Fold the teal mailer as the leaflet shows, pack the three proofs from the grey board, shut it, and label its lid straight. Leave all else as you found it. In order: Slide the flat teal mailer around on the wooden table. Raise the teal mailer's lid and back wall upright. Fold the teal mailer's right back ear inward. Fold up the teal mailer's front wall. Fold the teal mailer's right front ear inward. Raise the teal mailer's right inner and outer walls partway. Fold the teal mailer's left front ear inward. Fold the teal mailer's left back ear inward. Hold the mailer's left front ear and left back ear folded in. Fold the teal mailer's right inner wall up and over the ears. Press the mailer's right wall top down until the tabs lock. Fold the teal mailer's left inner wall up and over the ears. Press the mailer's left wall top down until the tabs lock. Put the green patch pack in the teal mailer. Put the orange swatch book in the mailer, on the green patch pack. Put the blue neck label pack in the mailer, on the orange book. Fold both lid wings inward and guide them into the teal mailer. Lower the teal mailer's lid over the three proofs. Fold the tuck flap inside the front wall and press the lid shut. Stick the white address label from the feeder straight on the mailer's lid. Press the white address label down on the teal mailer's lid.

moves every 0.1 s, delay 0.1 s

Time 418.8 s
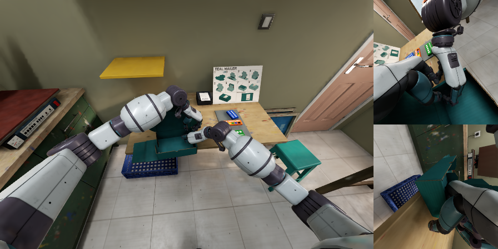C547 R510663374495573568403512480061t521522653i530605655m506601654e615633265 L505643376482598502403483482025t521464653i530420655m506419655e401599306 E496547

Ri500498500
Ri500497500m500497500
Ri500497500m500497500
Ri500497500m500497500
R501501498i500497500
R501501497i500497500 L500502499
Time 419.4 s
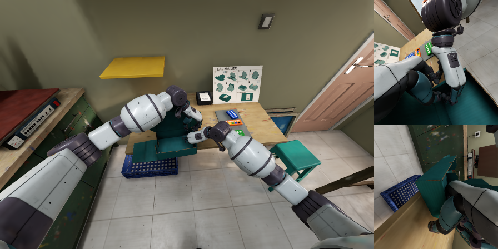C547 R510663374495573568403512480058t521521653i530601655m506597654e615633265 L505643376482598502403483482024t521464653i530420655m506420655e401599306 E496547

Ri500497500m500499500
Ri500497500
Ri500497500
hold
Rt500502500i500498500m500498500 L495498498t500503500i500497500m500497500
